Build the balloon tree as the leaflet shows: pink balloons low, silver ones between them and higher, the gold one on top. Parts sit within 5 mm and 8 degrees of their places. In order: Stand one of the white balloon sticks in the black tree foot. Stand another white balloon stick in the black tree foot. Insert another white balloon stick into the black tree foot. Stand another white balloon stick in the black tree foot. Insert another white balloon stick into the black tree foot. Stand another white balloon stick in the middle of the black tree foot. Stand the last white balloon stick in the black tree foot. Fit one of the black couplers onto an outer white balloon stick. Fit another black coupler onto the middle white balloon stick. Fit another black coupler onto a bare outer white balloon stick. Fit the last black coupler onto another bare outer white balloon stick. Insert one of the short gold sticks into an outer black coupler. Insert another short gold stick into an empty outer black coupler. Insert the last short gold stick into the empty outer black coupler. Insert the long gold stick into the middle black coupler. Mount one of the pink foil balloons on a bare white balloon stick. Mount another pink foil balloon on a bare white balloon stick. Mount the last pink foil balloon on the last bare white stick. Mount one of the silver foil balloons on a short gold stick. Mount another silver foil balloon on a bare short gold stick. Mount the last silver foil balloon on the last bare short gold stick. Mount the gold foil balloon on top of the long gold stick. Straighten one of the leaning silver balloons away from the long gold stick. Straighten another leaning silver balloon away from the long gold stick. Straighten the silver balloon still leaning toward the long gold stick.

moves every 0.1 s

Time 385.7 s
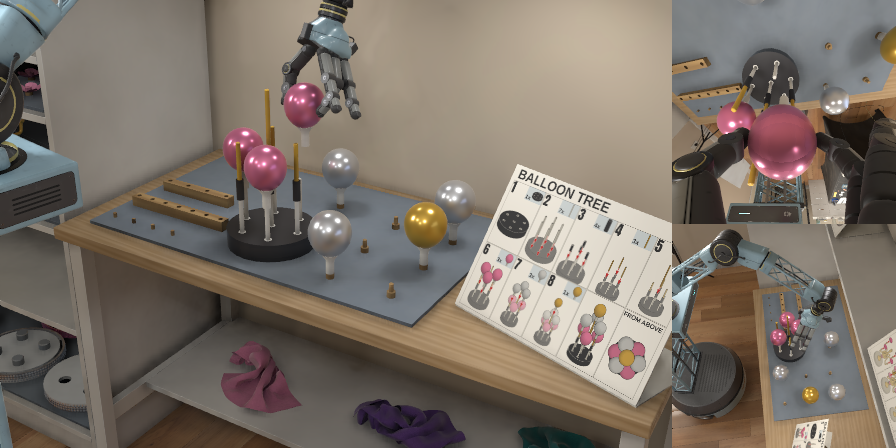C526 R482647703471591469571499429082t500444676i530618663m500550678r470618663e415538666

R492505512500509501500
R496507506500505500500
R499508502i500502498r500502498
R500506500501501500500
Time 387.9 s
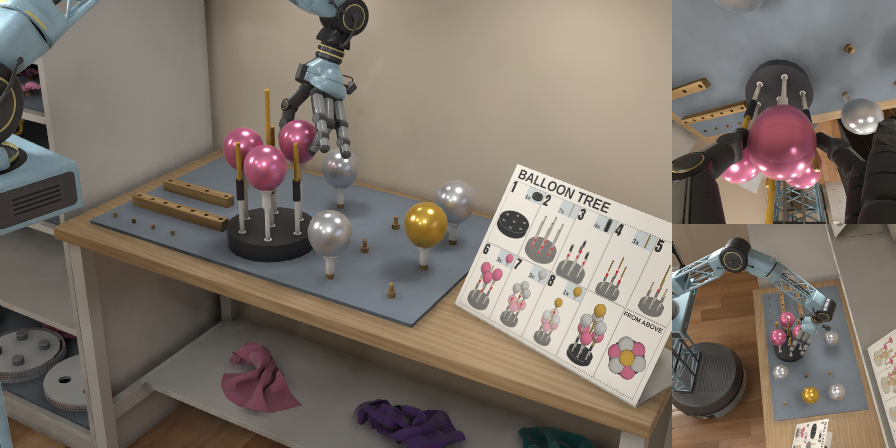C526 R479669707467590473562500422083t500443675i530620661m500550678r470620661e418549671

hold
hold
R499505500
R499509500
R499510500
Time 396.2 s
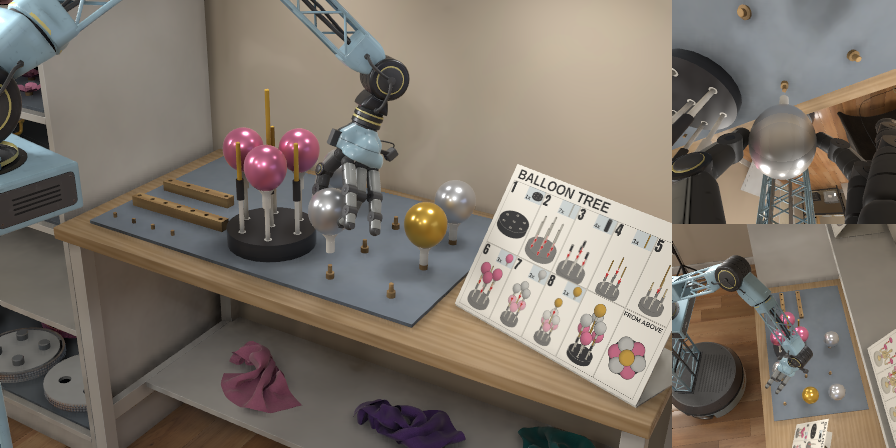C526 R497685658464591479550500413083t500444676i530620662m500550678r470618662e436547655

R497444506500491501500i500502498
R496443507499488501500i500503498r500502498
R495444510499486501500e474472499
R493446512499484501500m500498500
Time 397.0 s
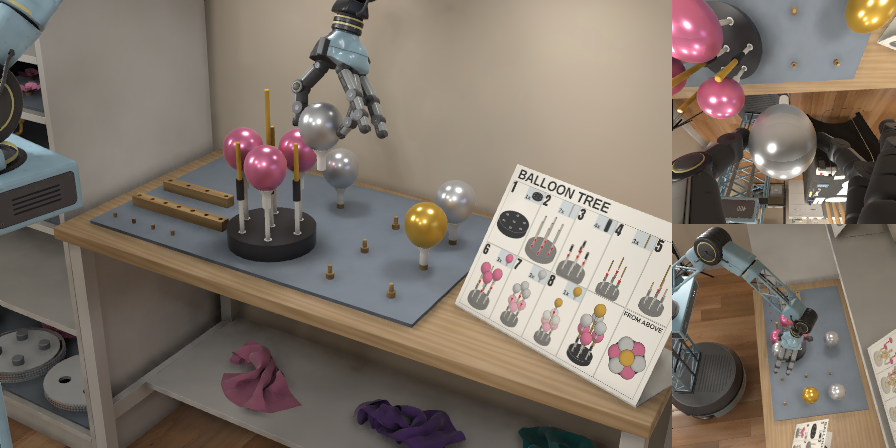C526 R492643666476591466582500442083t500444676i530620661m500551678r470620661e416524651

R491473517499481501500
R491477516499481500500
R490481517500481500500
R490483517500481500500
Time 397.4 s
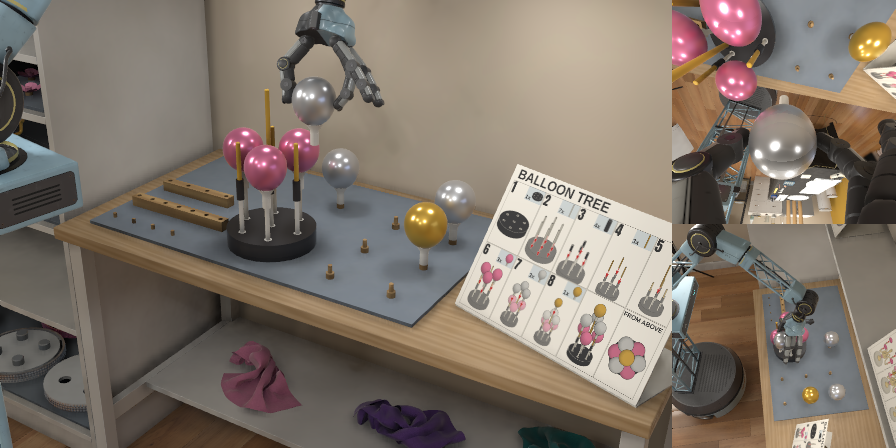C526 R488634673486591460594500467083t500444676i530620661m500551678r470620661e408518650

R490486516499481500500
R490488516499481500500
R489490516500481500500
R490491516500481500500
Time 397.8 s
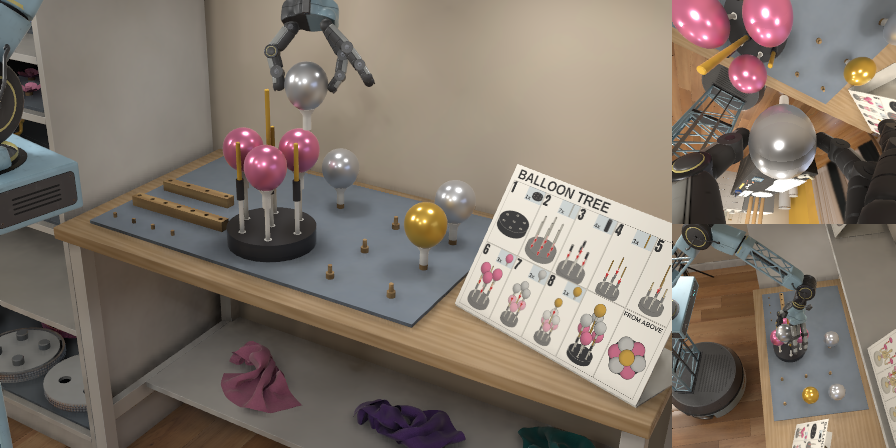C526 R484628680498590457600500494083t500444676i530620661m500551678r470620661e401514649

R491493516500481500500
R491496515500481501500
R490497514500481500500
R491498513500481500500
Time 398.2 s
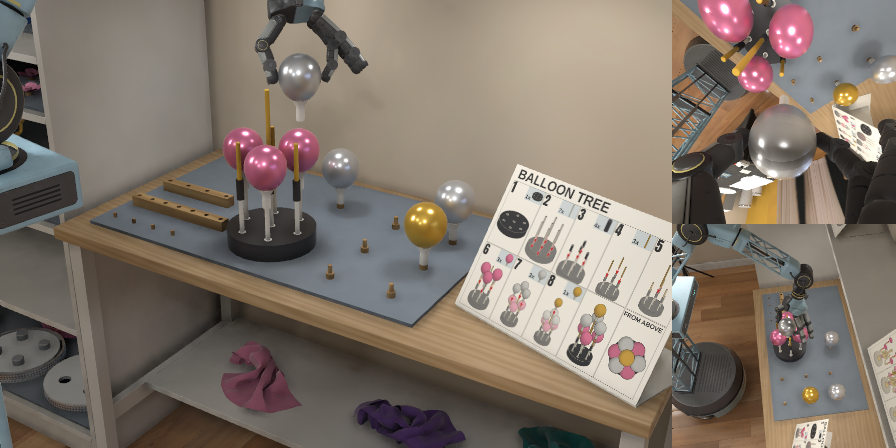C526 R480626686509590458598500522083t500444676i530620661m500551678r470620661e396511648

R492501512500483500500
R494502510500485500500
R496503506500487500500
R497504503501490500500
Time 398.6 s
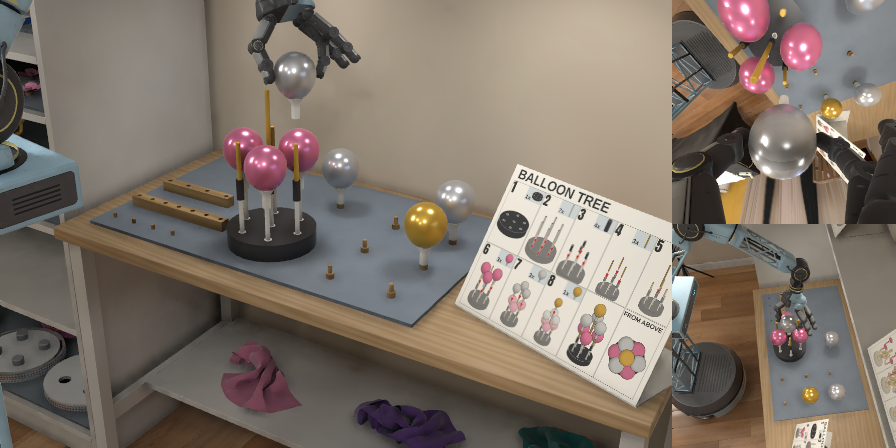C526 R478627690518590461590500543083t500444676i530620661m500551678r470620661e392508647

R499507502
R500508501500498500500
R500506500
hold
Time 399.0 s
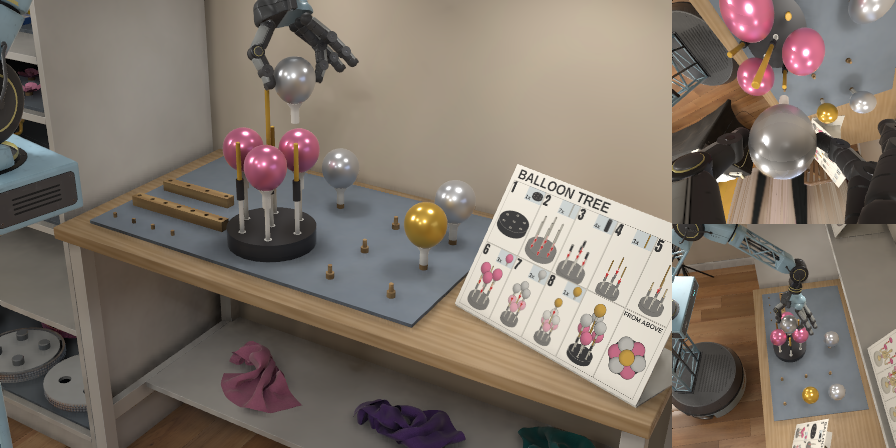C526 R477630691520591463588500548083t500444676i530620661m500551678r470620661e392508647

hold
hold
hold
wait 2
R500507499
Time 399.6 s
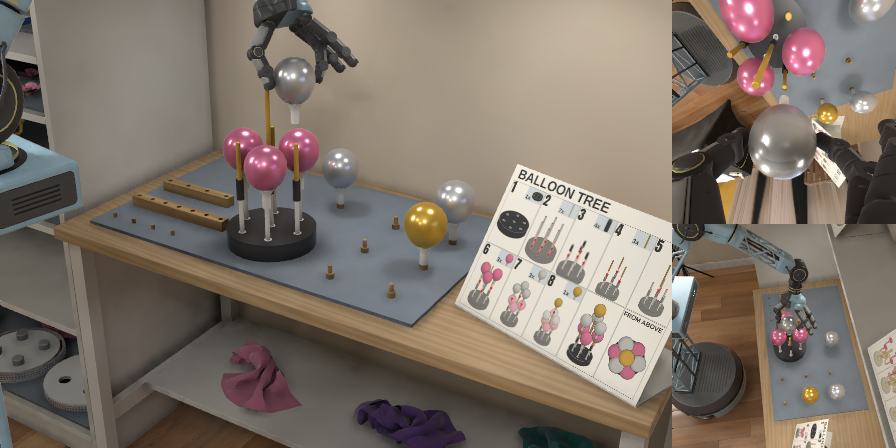C526 R477630690520591463588500548083t500444676i530620661m500551678r470620661e392508647

R501515499
R501522499
R501523500
R500518500
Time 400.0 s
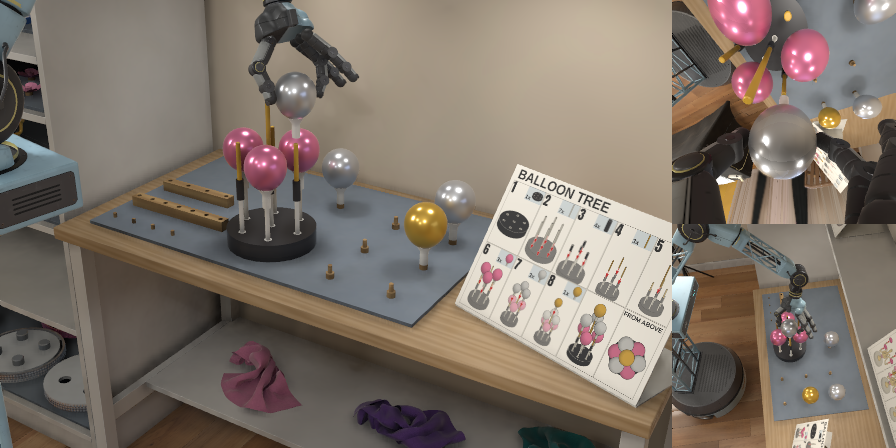C526 R478638690520590462588500548083t500444676i530620661m500551678r470620661e394511650

R499513499
R500508499
R500506500
R500503500
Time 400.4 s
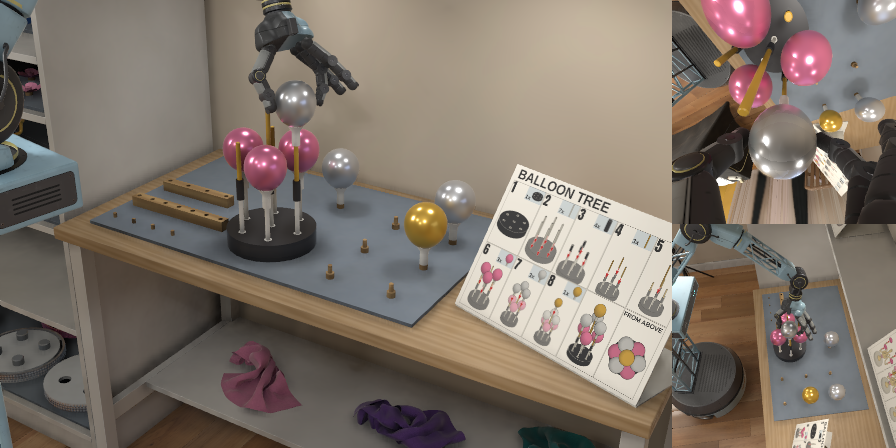C526 R478642690520591463588500548083t500444676i530620661m500551678r470620661e395513652

hold
R500500500
hold
hold
hold
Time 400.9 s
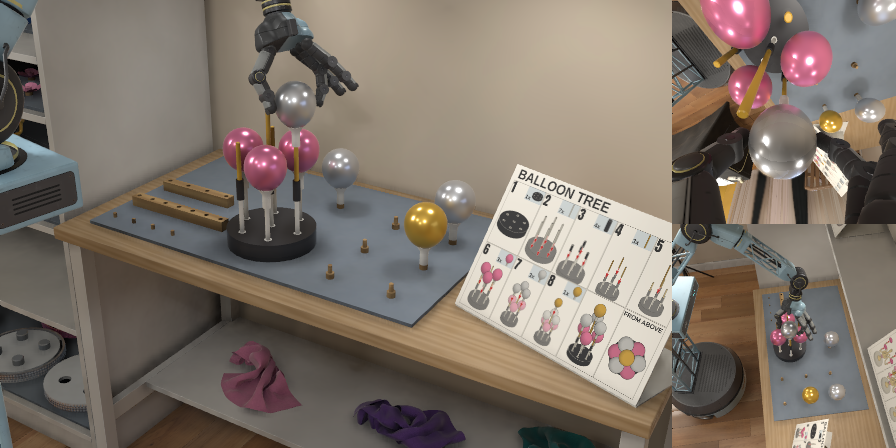C526 R478642690520591463588500548083t500444676i530620661m500551678r470620661e395513652

hold
R500503499
R500507499
R500509500
R500507500
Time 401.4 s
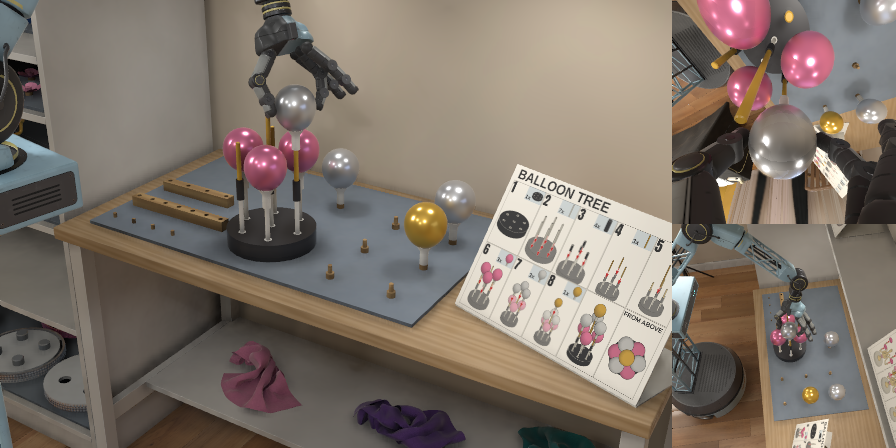C526 R478644690520591463588500548083t500444676i530620661m500551678r470620661e395514653

R500505500
R500503499501500499500
R498502497502500499500
R496500494503500498500
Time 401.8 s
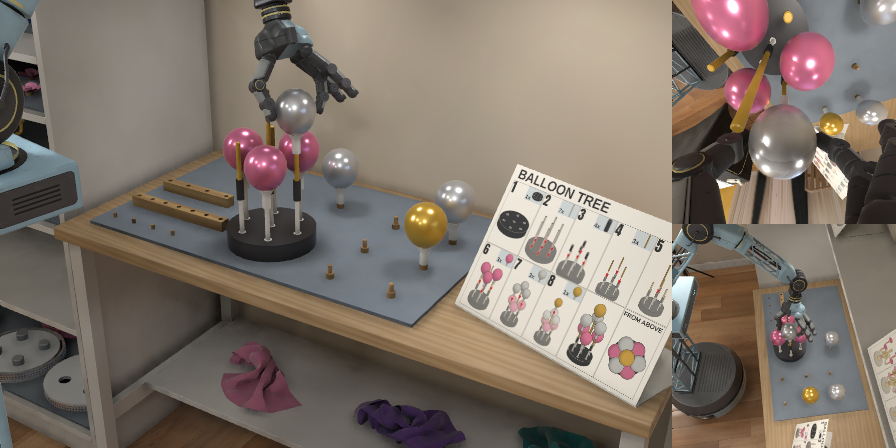C526 R478646690521591463588499548083t500444676i530620661m500551678r470620661e395514653

R495500493503500498500
R495499493504500498500
R495500494504500498500
R496500495503500498500
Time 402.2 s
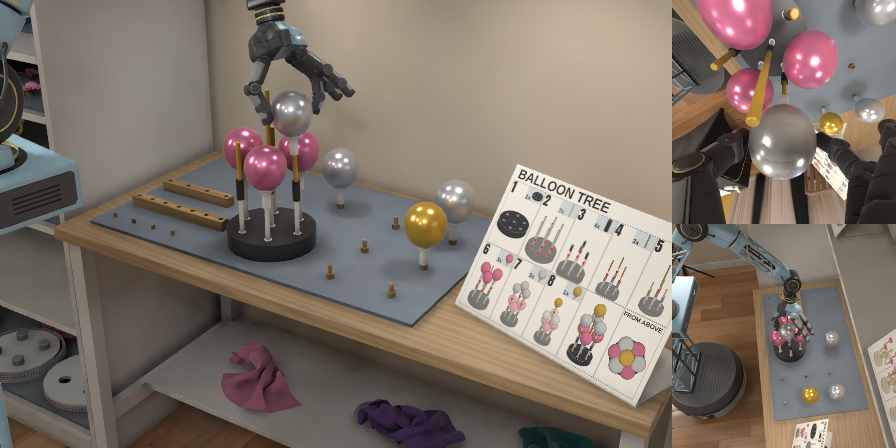C526 R476646687524592468588494547083t500444676i530620660m500551678r470620661e392510649

R499500500500500499500
R502500504497500501500
R505500507496500503500
R505500507496500503500
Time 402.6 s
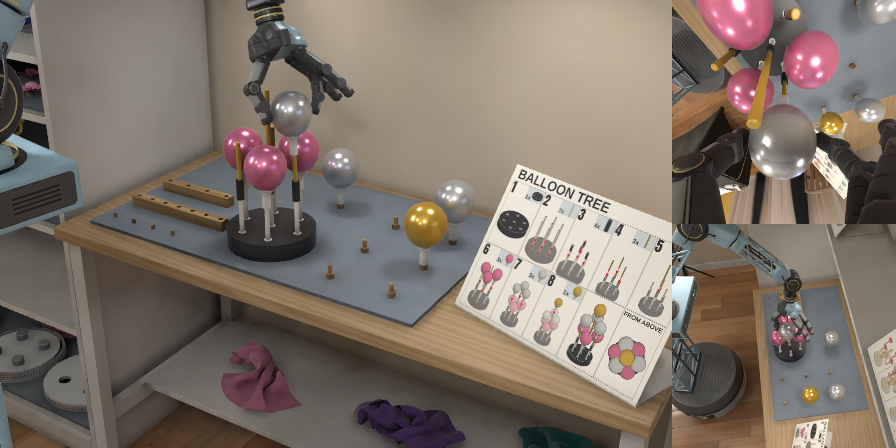C526 R476646688523591466588496548083t500444676i530620661m500551678r470620661e393511650

R504501506496500502500
R503502506497500502500
R503502504
R503501502499500501500
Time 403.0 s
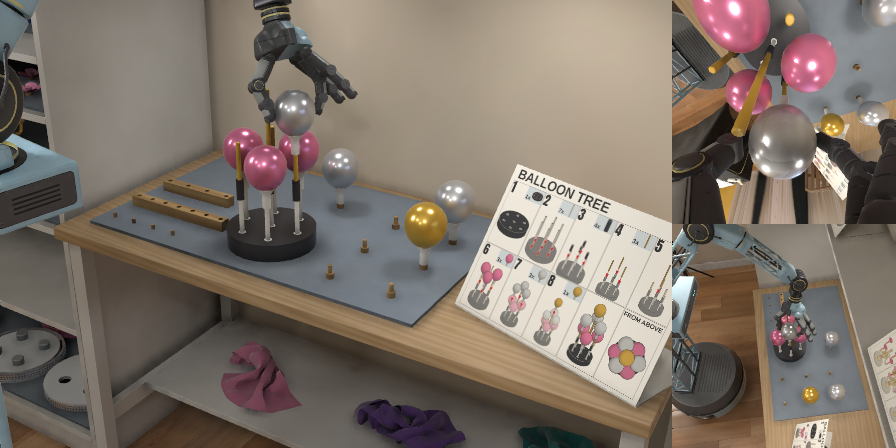C526 R477647690520590463588500548083t500444676i530620661m500551678r470620661e395515654

hold
hold
hold
hold
Rm500499500
